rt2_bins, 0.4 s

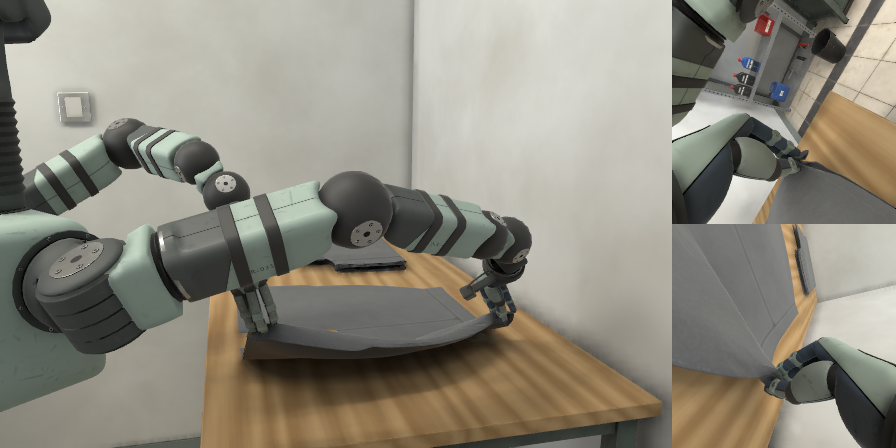R 684 -415 68, 33 -20 -92, 63 78 6, 0, tips 15 31 106, 17 46 106, 5 42 107, -10 38 102. L 287 -225 126, 21 -16 -96, 63 77 1, 0, tips 10 -30 106, 19 -41 105, 5 -43 108, -10 -38 103. Base. Camera -196 -780 419, 75 63 -20, 64 -77 -1

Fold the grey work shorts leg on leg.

0 131 132 137 122 128 128 255 128 128 128 128 128 128 128 128 128 128 128 128 141 144 155 128 128 128 255 128 128 128 128 128 128 128 128 128 128 128 128 128 128 128
